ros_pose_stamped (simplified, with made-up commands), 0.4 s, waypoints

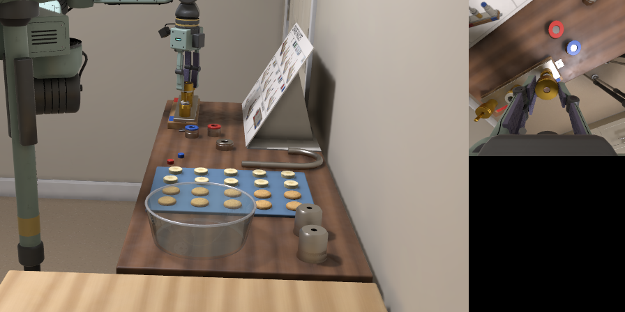R 652 107 126, 0 0 -100, -92 -40 0, 39. Base. Camera -377 -1419 558, 59 74 -33, 79 -61 5
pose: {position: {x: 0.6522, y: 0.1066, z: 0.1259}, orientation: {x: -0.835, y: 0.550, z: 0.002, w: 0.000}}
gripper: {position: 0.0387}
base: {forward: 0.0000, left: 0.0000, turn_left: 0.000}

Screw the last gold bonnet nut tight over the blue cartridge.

pose: {position: {x: 0.6522, y: 0.1066, z: 0.1179}, orientation: {x: -0.835, y: 0.551, z: -0.001, w: 0.000}}
gripper: {position: 0.0289}
base: {forward: -0.0003, left: 0.0003, turn_left: 0.000}
